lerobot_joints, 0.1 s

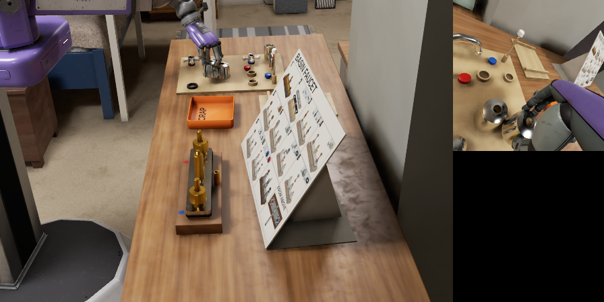R joints -34 79 38 -38 -72 84, 565 229 71, 0 0 -100, 77 -64 0, 40, tips 15 17 122, 24 72 123, 6 72 123, -8 28 65, -17 31 57. Torso joints 708. Camera 832 -1480 824, -11 84 -53, 99 11 -4
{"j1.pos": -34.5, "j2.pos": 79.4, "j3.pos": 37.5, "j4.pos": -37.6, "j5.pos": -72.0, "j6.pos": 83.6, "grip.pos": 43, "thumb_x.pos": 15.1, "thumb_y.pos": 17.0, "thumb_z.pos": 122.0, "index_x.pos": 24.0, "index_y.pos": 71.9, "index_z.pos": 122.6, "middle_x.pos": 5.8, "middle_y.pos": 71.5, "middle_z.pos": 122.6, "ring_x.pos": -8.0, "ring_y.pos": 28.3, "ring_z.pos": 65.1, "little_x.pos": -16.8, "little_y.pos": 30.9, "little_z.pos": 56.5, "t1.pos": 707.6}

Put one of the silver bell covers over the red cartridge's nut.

{"j1.pos": -34.3, "j2.pos": 79.7, "j3.pos": 37.1, "j4.pos": -37.5, "j5.pos": -72.1, "j6.pos": 83.2, "grip.pos": 27, "thumb_x.pos": 16.2, "thumb_y.pos": 36.6, "thumb_z.pos": 117.1, "index_x.pos": 23.2, "index_y.pos": 63.3, "index_z.pos": 121.0, "middle_x.pos": 5.5, "middle_y.pos": 62.2, "middle_z.pos": 119.7, "ring_x.pos": -8.1, "ring_y.pos": 28.4, "ring_z.pos": 62.9, "little_x.pos": -16.1, "little_y.pos": 30.3, "little_z.pos": 57.6, "t1.pos": 707.7}
